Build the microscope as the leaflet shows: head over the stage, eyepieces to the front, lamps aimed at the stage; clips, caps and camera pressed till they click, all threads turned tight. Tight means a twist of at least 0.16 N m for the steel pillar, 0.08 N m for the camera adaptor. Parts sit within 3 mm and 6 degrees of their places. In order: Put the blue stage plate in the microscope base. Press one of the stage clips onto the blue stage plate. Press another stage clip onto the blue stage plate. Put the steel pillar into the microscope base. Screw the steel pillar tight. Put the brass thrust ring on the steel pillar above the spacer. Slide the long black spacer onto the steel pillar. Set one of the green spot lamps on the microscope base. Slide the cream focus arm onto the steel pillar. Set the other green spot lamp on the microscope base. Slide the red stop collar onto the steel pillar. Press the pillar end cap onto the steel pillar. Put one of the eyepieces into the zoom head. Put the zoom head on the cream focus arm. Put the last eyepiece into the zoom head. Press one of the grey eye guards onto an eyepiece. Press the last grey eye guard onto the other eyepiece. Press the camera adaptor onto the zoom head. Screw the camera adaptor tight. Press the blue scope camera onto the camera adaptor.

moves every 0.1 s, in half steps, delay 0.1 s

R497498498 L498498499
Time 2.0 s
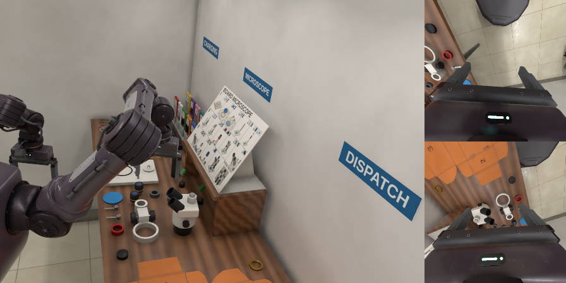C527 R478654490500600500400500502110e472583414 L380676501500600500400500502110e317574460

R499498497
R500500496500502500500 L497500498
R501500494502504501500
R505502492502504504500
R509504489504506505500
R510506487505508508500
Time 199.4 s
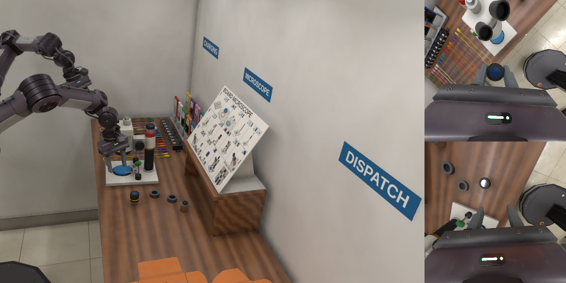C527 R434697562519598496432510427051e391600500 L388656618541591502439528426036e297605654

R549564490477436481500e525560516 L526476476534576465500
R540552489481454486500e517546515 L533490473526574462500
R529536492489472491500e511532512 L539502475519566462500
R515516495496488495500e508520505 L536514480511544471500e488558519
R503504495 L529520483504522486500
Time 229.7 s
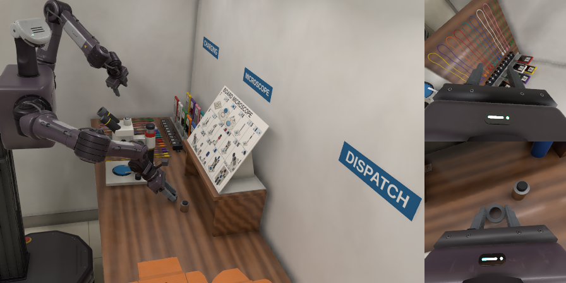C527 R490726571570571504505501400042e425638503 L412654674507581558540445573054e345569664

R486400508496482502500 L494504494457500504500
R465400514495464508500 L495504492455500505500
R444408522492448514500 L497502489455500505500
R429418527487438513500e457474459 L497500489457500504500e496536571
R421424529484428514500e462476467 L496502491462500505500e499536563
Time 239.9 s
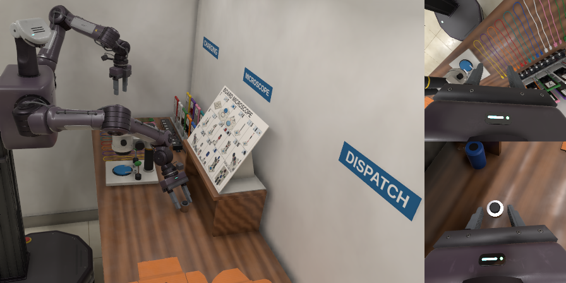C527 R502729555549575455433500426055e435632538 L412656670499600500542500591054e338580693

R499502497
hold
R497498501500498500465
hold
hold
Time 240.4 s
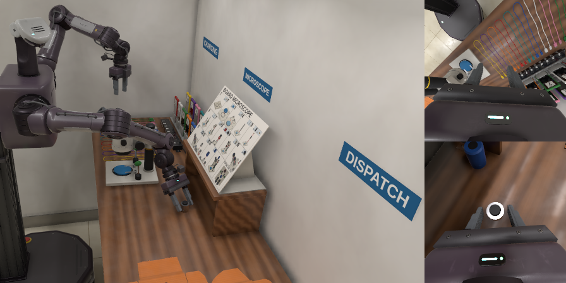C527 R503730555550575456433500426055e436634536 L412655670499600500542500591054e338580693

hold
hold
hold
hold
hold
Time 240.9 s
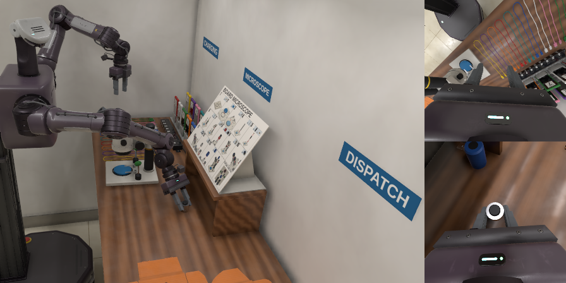C527 R503730555550575456433500425035e436634536 L412655670499600500542500591054e338580693

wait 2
R498470499
R497438501
R493412503500494500500
R489402507498484499500
R473402521498468499500
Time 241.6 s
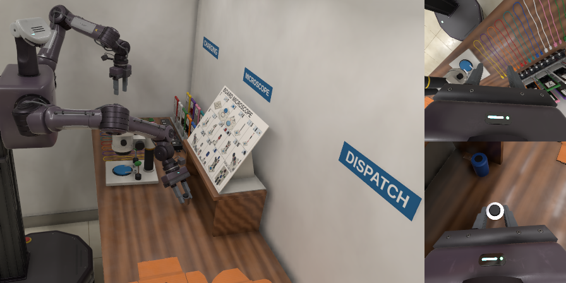C527 R503716555552574458436500423035e433624530 L412655670499600500542500591054e338580693

R457408535500454500500
R445418546500444500500e461448431
R437426552499436502500e456458428
R432432556499430502500e450476417
R430434560500426500500e448504406
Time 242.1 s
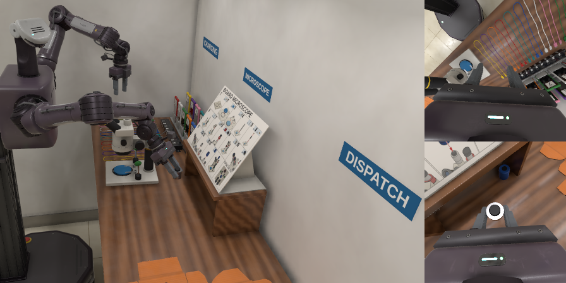C527 R491695565565574483476499403035e424612513 L412655670499600500542500591054e338580693

R430436560500422500500e448528406
R428436559499420502500
R426436558500418500500
R424436558500418500500
R421434559500420500500
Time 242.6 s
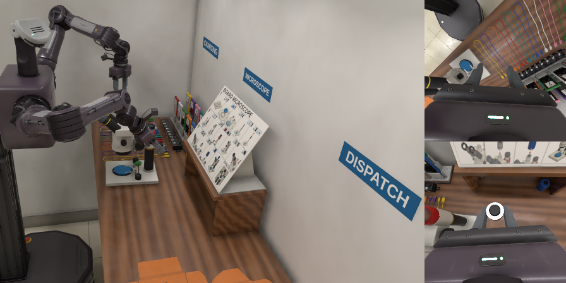C527 R471677581559574531548498412035e409617489 L412655670499600500542500591054e338580693

R419434558500420500500
R417434557500422500500e490492496
R418434555500426500500e501478510
R416436556500432500500e510468522
R416440559499438502500e517462529
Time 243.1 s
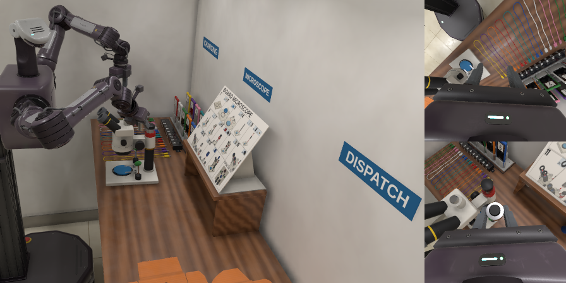C527 R447657598520575564597497474035e404615486 L412655670499600500542500591054e339580693

R423456563499446502500e525462539
R433478566502458501500e528466546
R456500555502474501500
R479516537
R491512518500498500500
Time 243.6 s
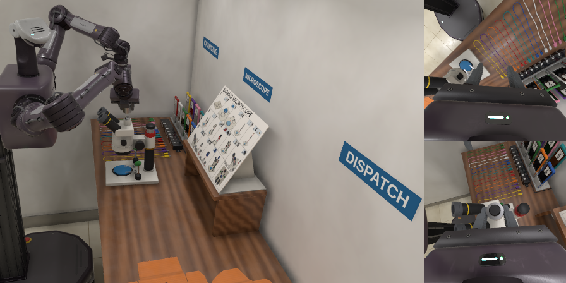C527 R430651614494575566599497513035e410608496 L412655670499600500542500591054e339580693

hold
R498498499
hold
hold
hold
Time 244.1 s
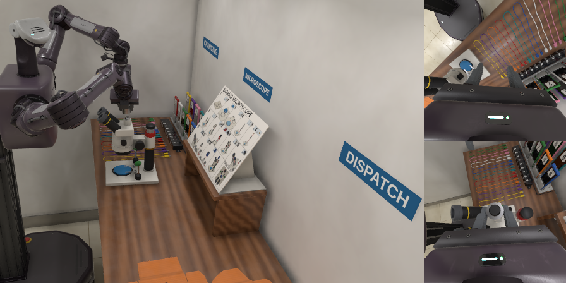C527 R430652616494575566599497513035e411608496 L412655670499600500542500591054e338580693

hold
hold
R500510496502500501500
R505520492
R504520493502500501500
R499516497
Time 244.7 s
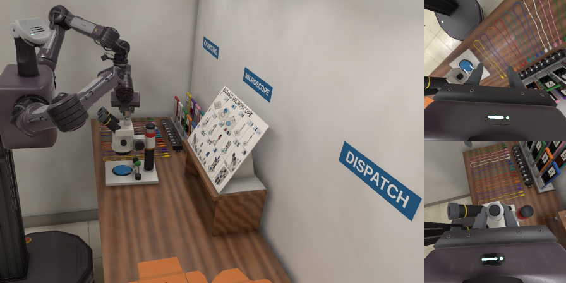C527 R431655615493574566599497513035e411609495 L412655670499600500542500591054e339580693

R498514499
R497512501
R497506501
hold
hold
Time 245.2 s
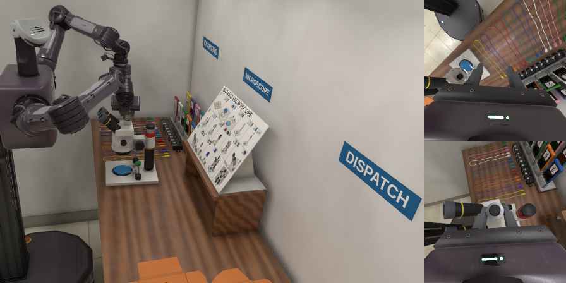C527 R431658615493574567599498513035e411611495 L412655670499600500542500591054e339580693

R498500499500500500518
hold
hold
hold
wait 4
R497472501
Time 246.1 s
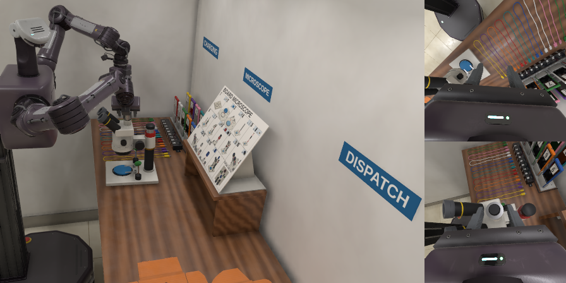C527 R431659615493574567599498513053e411611495 L412655670499600500542500591054e339580693

R497446501499496497500
R496448502487482483500
R495464504475464468500
R496480502466450460500e490414574
R498494496460440459500e478408585
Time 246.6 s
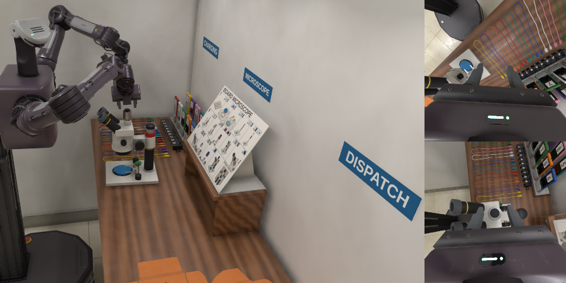C527 R431649615494581558595487528053e411602501 L412655670499600500542500591054e339580693

R498498492458432462500
R498498492457428466500
R498496492456428473500
R498494492459434479500
R499492494468448487500
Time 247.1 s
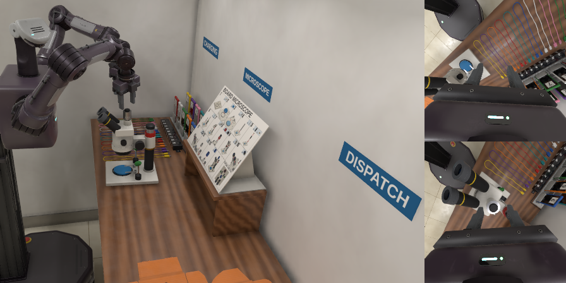C527 R431648613499598519551484585053e401579527 L412655670499600500542500591054e339580693

R498494499478462493500
R499512497488480497500
R500530496
R500540496
R499540497
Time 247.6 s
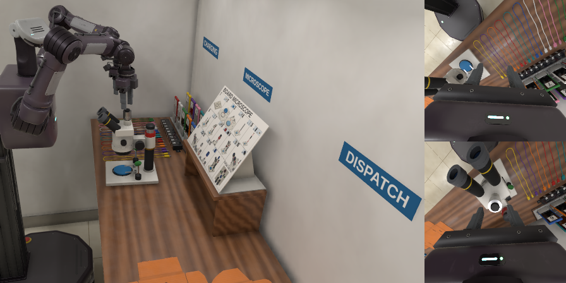C527 R431651613503600500523499597053e396574541 L411656670499600500542500591054e339580693

R498538499
R498532499500500500467
R498518499
hold
hold
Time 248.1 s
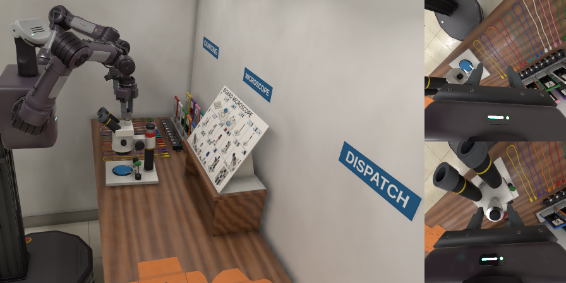C527 R431659613503600500523499597053e399576541 L412656670499600500542500591054e338580693

hold
hold
hold
hold
R498498499503544499500
R498498499503586499500
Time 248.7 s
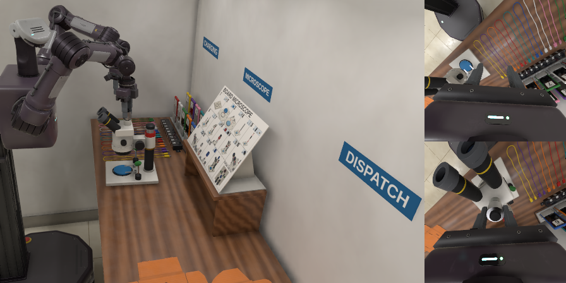C527 R431659613503600500523499597034e399576541 L412655670499600500542500591054e338580693

R499498497504600500500
R499498497504602500500e523514498
R498498499503602499500
R498498499503600499500
R499498497504600500500e509508501
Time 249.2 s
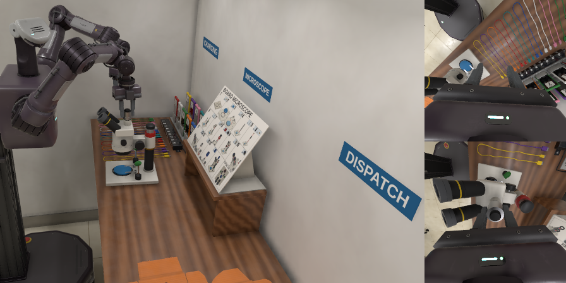C527 R431659613503600500591498541034e405580540 L412655670499600500542500591054e338580693

R499498497504602500500e503504499
R498498499503602499500e499500502
R498498499503600499500e503502502
R498498499504600500500e500500500
R498498499504602500500e498498499
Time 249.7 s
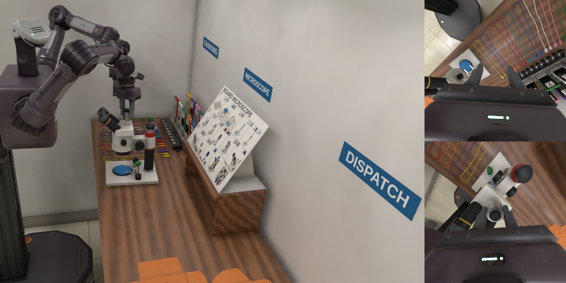C527 R431659613503600500585498448034e407581540 L412655670499600500542500591054e338580693

R497498498503602499500e499498502
R498498499504602500500e503502499
R498498499504602500500e500502500
R498498499503602499500e504504500
R498498499504600500500e503502499
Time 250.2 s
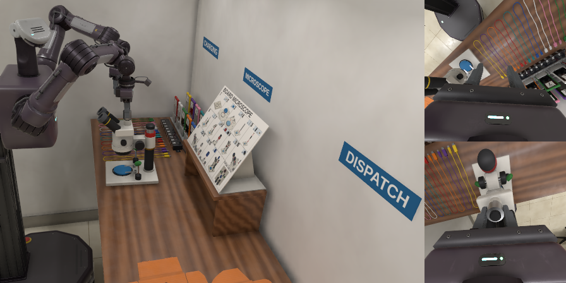C527 R431659613503600500494500400034e407581540 L412656670499600500542500591054e338580693

R498498499504600500500e503502499
R498498499503602499500e502500501
R498498499504602500500e504502500
R498498499504602500500e501502498
R498498499503602499500e503504499
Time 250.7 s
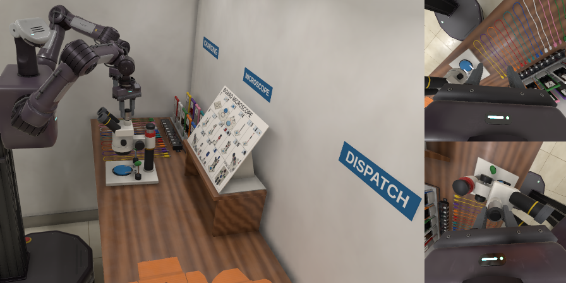C527 R431660613502600500419502441034e407581540 L412655670499600500542500591054e339580693

R498498499503600499500e502502501
R499498497504600500500e503502499
R499498497503602499500e500500500
R498498499503602499500e503502502
R498498499503602499500e502500501
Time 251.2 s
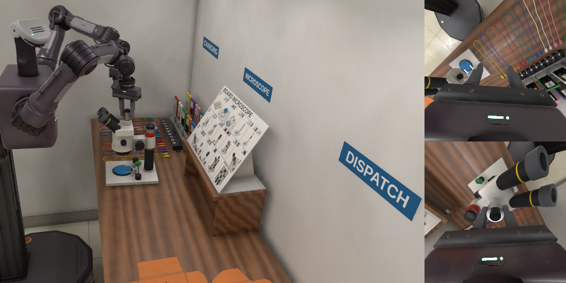C527 R431660613502600500406502534034e407581540 L411655670499600500542500591054e338580693

R499498497503594499510
R499498497503558499500e507506500
hold
hold
R498498499500500500500
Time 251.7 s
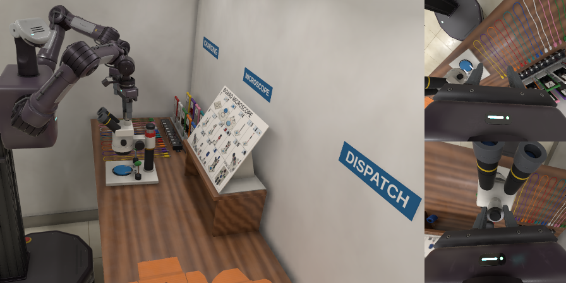C527 R431660613502600500446501584036e408582539 L411656670499600500542500591054e338580693

hold
R497500498500492500500
R498500496500454500500
R498500496498414499500e482486503
R497498498498398499500
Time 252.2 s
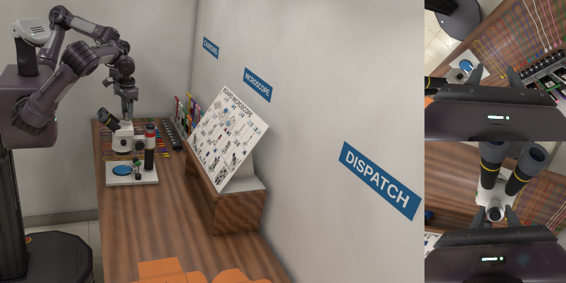C527 R431660613502600501427501568044e406580539 L412656670499600500542500591054e338580693

R498498499498396499500
R498500499497396498500e476484509
R499500497497394498500e484490507
R499498497498394499500
R499498497497396501500e502500504
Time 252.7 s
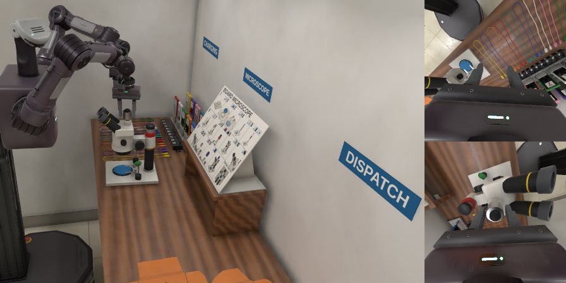C527 R431660613503600500401503484044e401577540 L411656670499600500542500591054e339580693

R497498498496394500500e507504504
R498500499498394499500
R498500499498396499500e502502501
R497498498497396498500e505502503
R497498498498394499500e502500504
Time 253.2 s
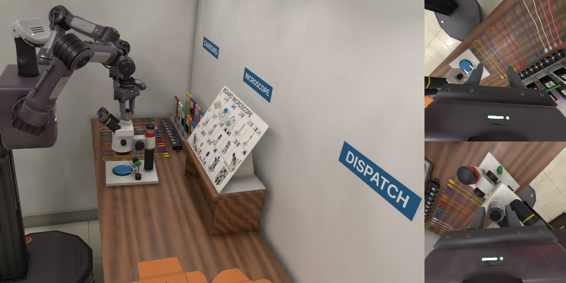C527 R431660613503600501471501404044e401577540 L412655670499600500542500591054e338580693

R499500497497394501500e502502504
R499500497496394500500e500500504
R498498499498394499500e502502504
R497498498498396499500e502500501
R498500496498396499500e502500504
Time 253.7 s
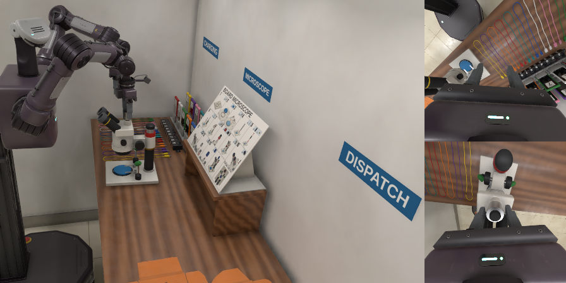C527 R431660613503600501566499425044e401577540 L412656670499600500542500591054e338580693

R499500497498394499500e502502504
R498498499498394499500e500500504
R498498499496394500500e504502505
R497498498496402500500e507504504
R497500498498440499500
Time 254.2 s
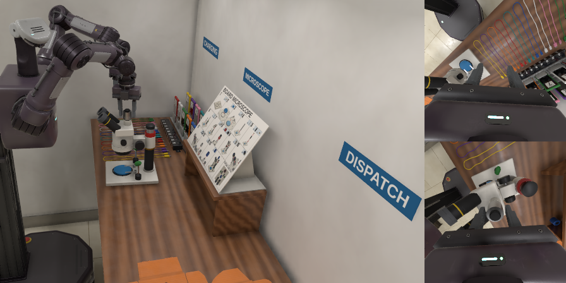C527 R431660613503600500600497507044e401577540 L412655670499600500542500591054e339580693

R499500497500480500500
hold
R499498497500500500475
hold
hold
hold
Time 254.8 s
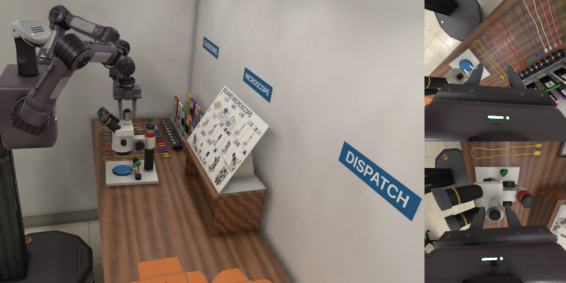C527 R431660613503600500594497533044e401577540 L412655670499600500542500591054e338580693

R497500498
hold
hold
hold
R498500499503546499500
